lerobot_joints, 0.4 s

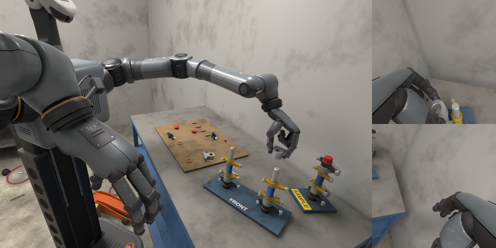R joints 58 88 -32 105 -98 79 -146, 549 -259 331, 0 0 -100, 100 0 0, 96, tips 17 -13 122, 29 106 123, 6 107 125, -18 107 121. L joints 88 51 -81 63 99 -50 38, 781 182 232, -7 -36 -93, -100 -1 8, 13, tips 17 -25 123, 25 -65 125, 6 -45 64, -14 -43 57. Torso joints 688. Base. Camera 744 -440 586, -38 81 -44, 90 44 3
{"right_j1.pos": 57.8, "right_j2.pos": 87.7, "right_j3.pos": -31.6, "right_j4.pos": 105.4, "right_j5.pos": -98.2, "right_j6.pos": 79.2, "right_j7.pos": -146.3, "right_grip.pos": 100, "right_thumb_x.pos": 16.8, "right_thumb_y.pos": -12.7, "right_thumb_z.pos": 121.9, "right_index_x.pos": 29.1, "right_index_y.pos": 106.0, "right_index_z.pos": 123.5, "right_middle_x.pos": 5.6, "right_middle_y.pos": 107.0, "right_middle_z.pos": 124.6, "right_ring_x.pos": -18.0, "right_ring_y.pos": 106.8, "right_ring_z.pos": 121.1, "left_j1.pos": 87.7, "left_j2.pos": 51.2, "left_j3.pos": -81.5, "left_j4.pos": 62.7, "left_j5.pos": 98.9, "left_j6.pos": -49.8, "left_j7.pos": 37.7, "left_grip.pos": 14, "left_thumb_x.pos": 16.9, "left_thumb_y.pos": -25.4, "left_thumb_z.pos": 123.2, "left_index_x.pos": 25.1, "left_index_y.pos": -65.0, "left_index_z.pos": 124.8, "left_middle_x.pos": 5.6, "left_middle_y.pos": -45.0, "left_middle_z.pos": 63.6, "left_ring_x.pos": -13.6, "left_ring_y.pos": -42.9, "left_ring_z.pos": 56.7, "t1.pos": 688.2, "forward.pos": 0.0, "left.pos": 0.0, "turn_left.pos": 0.0}

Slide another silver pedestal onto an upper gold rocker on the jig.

{"right_j1.pos": 57.8, "right_j2.pos": 87.6, "right_j3.pos": -31.6, "right_j4.pos": 105.4, "right_j5.pos": -98.1, "right_j6.pos": 79.2, "right_j7.pos": -146.3, "right_grip.pos": 100, "right_thumb_x.pos": 16.8, "right_thumb_y.pos": -12.7, "right_thumb_z.pos": 121.9, "right_index_x.pos": 29.1, "right_index_y.pos": 105.9, "right_index_z.pos": 123.5, "right_middle_x.pos": 5.6, "right_middle_y.pos": 107.0, "right_middle_z.pos": 124.6, "right_ring_x.pos": -18.0, "right_ring_y.pos": 106.8, "right_ring_z.pos": 121.1, "left_j1.pos": 89.3, "left_j2.pos": 48.2, "left_j3.pos": -83.6, "left_j4.pos": 59.1, "left_j5.pos": 97.6, "left_j6.pos": -49.1, "left_j7.pos": 40.4, "left_grip.pos": 0, "left_thumb_x.pos": 21.6, "left_thumb_y.pos": -44.6, "left_thumb_z.pos": 118.1, "left_index_x.pos": 24.1, "left_index_y.pos": -46.0, "left_index_z.pos": 117.8, "left_middle_x.pos": 5.6, "left_middle_y.pos": -45.1, "left_middle_z.pos": 63.6, "left_ring_x.pos": -13.5, "left_ring_y.pos": -43.2, "left_ring_z.pos": 56.8, "t1.pos": 688.4, "forward.pos": 0.0, "left.pos": 0.0, "turn_left.pos": 0.0}
